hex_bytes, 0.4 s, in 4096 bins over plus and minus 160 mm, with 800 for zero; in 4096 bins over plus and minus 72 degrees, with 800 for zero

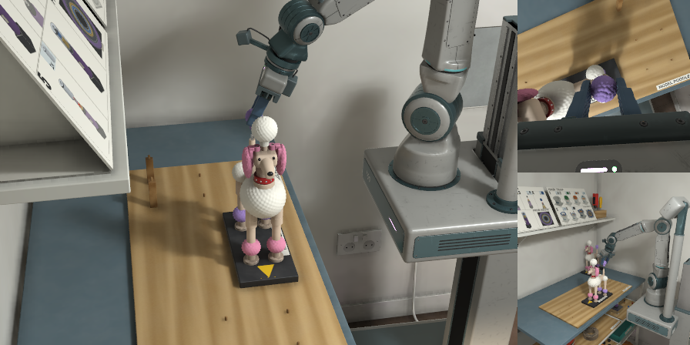R -7 743 1418, -40 92 4, 12 0 99, 33. Camera 1037, 0 53 85, 100 0 0

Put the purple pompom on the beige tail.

8007F78567F37FF7FAC84
